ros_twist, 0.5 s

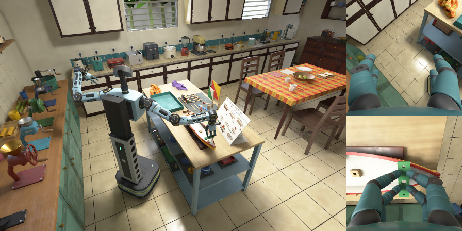R 146 -776 147, 0 0 -100, -68 -73 0, 8, tips 19 -13 130, 19 12 130, -19 11 130, -19 -13 130. L 231 612 396, 62 10 -78, 8 -99 -7, 112, tips 19 66 131, 19 -66 131, -19 -66 131, -19 66 131. Base. Camera -1058 -1026 1202, 73 37 -57, 43 -90 -2

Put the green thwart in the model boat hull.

right_twist: {linear: {x: -0.002, y: 0.001, z: -0.012}, angular: {x: 0.00, y: 0.02, z: 0.00}}
right_gripper: {position: 0.000}
right_thumb: {thumb_x: 0.000, thumb_y: 0.000, thumb_z: 0.000}
right_index: {index_x: 0.000, index_y: 0.000, index_z: 0.000}
right_middle: {middle_x: 0.000, middle_y: 0.000, middle_z: 0.000}
right_ring: {ring_x: 0.000, ring_y: 0.000, ring_z: 0.000}
left_twist: {linear: {x: 0.000, y: 0.000, z: 0.000}, angular: {x: 0.00, y: 0.00, z: 0.00}}
left_gripper: {position: 0.112}
left_thumb: {thumb_x: 0.000, thumb_y: 0.000, thumb_z: 0.000}
left_index: {index_x: 0.000, index_y: 0.000, index_z: 0.000}
left_middle: {middle_x: 0.000, middle_y: 0.000, middle_z: 0.000}
left_ring: {ring_x: 0.000, ring_y: 0.000, ring_z: 0.000}
cmd_vel: {linear: {x: 0.000, y: 0.000}, angular: {z: 0.000}}
